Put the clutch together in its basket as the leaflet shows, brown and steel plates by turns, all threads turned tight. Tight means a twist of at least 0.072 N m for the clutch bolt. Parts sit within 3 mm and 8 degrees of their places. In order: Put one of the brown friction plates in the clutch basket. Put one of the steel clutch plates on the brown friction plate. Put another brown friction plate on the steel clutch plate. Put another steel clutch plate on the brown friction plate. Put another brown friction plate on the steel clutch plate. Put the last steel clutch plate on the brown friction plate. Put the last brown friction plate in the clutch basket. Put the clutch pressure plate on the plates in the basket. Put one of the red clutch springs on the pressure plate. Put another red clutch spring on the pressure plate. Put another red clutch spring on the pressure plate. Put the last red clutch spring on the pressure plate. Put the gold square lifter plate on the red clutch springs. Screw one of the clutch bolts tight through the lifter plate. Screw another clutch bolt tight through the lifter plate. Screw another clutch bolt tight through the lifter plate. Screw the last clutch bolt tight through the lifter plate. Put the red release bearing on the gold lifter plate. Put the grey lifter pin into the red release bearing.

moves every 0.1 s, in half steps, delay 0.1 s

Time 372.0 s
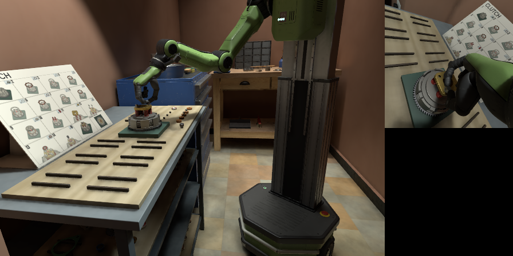C518 R455552471500600500414500449000t512535608i525553608m507545570r490541562e530520531

Rt507508495
Ri496493495
Rt507509495
Ri496494496
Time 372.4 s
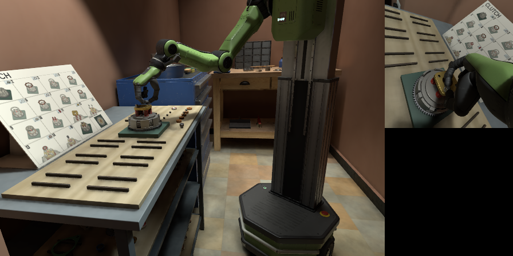C518 R454553471500600500414500449000t515534607i525553608m507545570r490541562e530520531

Rt506510495
Ri497493496
Rt503500499i497502500
Rt503498499i498505500
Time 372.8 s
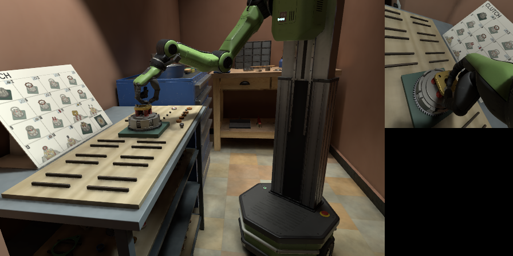C518 R455553471500600500414500449001t518534607i520554609m507545570r490541562e530520531

Rt501498499i498505499
Rt498499499i502503499
Rt493500500i506500500
Rt491502500i509498500
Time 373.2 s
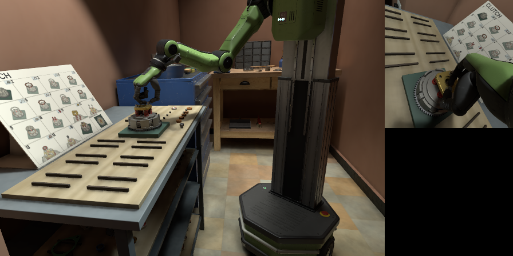C518 R455553471500600500414500449005t518532606i520559608m507545570r490541562e530520531

Rt492503500i506497500
Rt497504499i501495499
Rt503507498i497492498
Rt506510497i495490496
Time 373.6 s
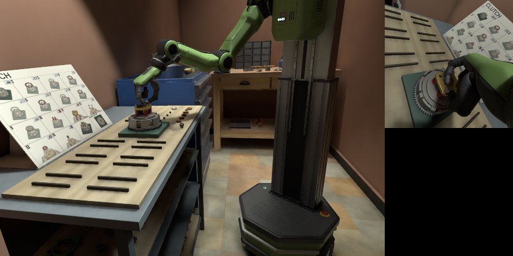C518 R455553471500600500414500449000t510535606i526553607m507545570r490541562e530520531

Rt507508498
Ri496493496
Rt507508497
Rt507508496
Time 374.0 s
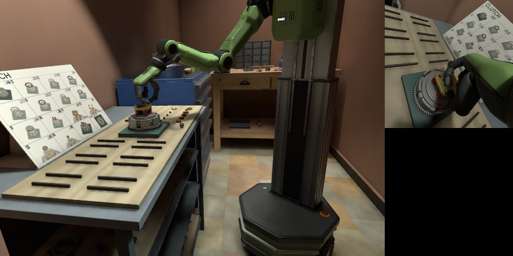C518 R455552471500600500414500449000t512535607i526552608m507545570r490541562e530520531

Ri495494495
Rt507508495
hold
Rt505509495i498493495
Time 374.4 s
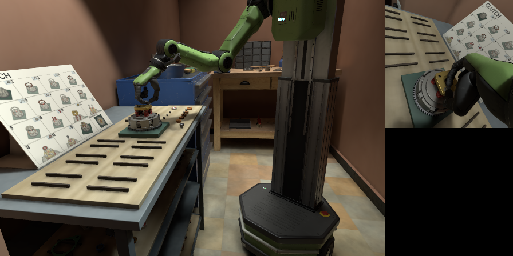C518 R455553471500600500414500449000t517534607i522554608m507545570r490541562e530520531

hold
Rt501500500i498501500
Rt501499499i499504500
Rt502498499i500505500
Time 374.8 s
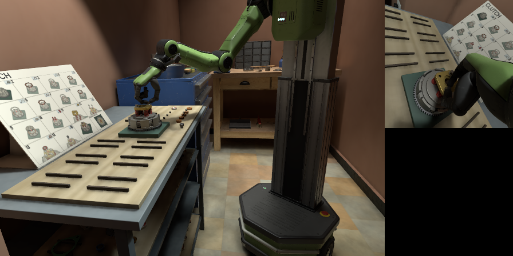C518 R455553471500600500414500449002t519533607i519555608m507545570r490541562e530520531

Rt499499499i501504500
Rt495500500i505501500
Rt491501500i508498500
Rt491502500i507497500
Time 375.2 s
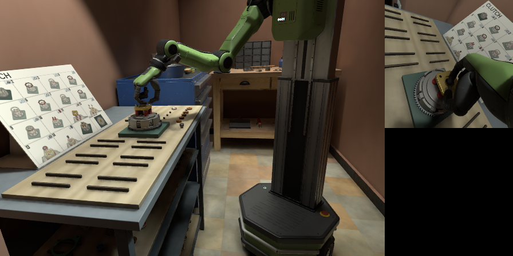C518 R455553471500600500414500449005t516532606i522559608m507545570r490541562e530520531

Rt495503499i503496499
Rt501506499i498493498
Rt505509498i495491497
Rt506510497i495491496
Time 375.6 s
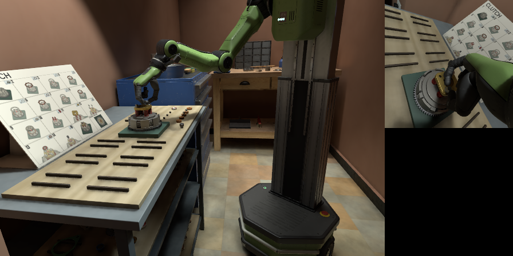C518 R455553471500600500414500449000t510535606i525553607m507545570r490541562e530520531

Rt507507497i496493496
hold
Rt507507496
Rt507508495i497493495
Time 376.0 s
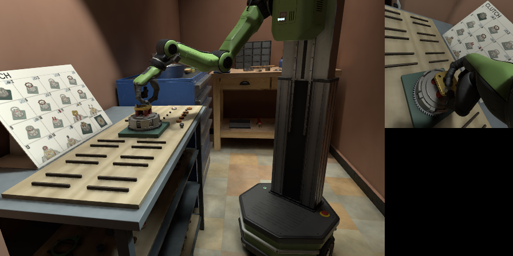C518 R455553471500600500414500449000t513535607i524553608m507545570r490541562e530520531

hold
Rt506509495
hold
Rt505509495
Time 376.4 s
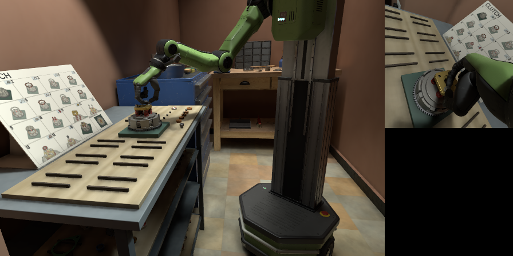C518 R455553471500600500414500449000t517534607i521554608m507545570r490541562e530520531

hold
Rt503499500i497503500
Rt503498499i497506499
Rt501498500
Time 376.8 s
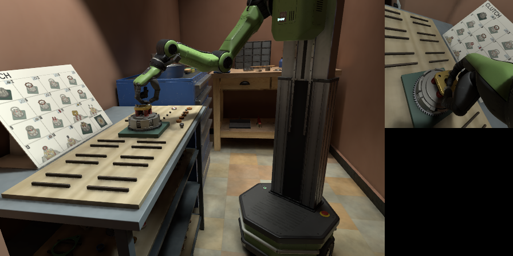C518 R455553471500600500414500449002t519534606i520556608m507545570r490541562e530520531

Rt496499500i502503500
Rt492500500i507499500
Rt490502500i508497500
Rt493503500i505496500
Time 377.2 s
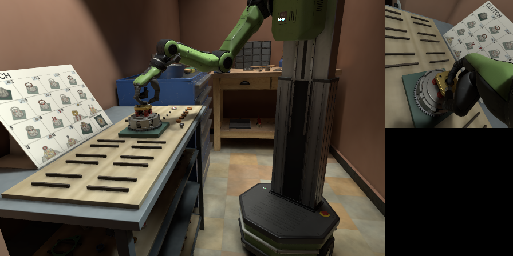C518 R455553471500600500414500449005t514532606i524559608m507545570r490541562e530520531

Rt499505499i501494499
Rt504508498i496492498
Rt507510497i495491496
Rt507508498i496493497
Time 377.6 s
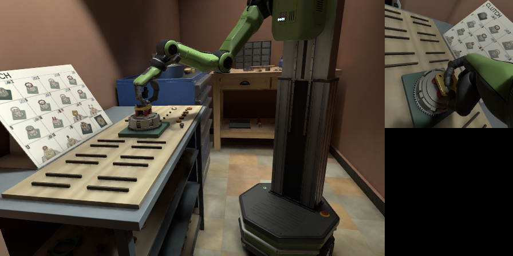C518 R455553471500600500414500449000t511535607i525553608m507545570r490541562e530520531

Rt507507497
hold
Rt506508496i495493495
Rt507508495
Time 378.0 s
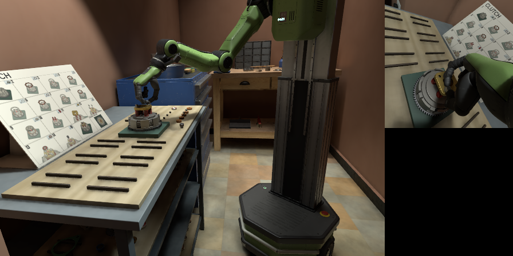C518 R455552471500600500414500449000t513535607i525553608m507545570r490541562e530520531

Ri496493495
Rt506509495
hold
Rt503510495i501493495
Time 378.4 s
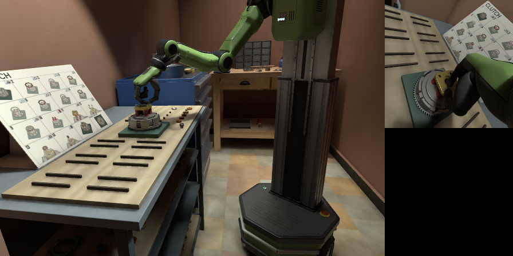C518 R455553471500600500414500449001t518534607i519554609m507545570r490541562e530520531

Rt501500499i500501499
Rt502499499i500504499
Rt501498500i499505500
Rt498499500i501504500
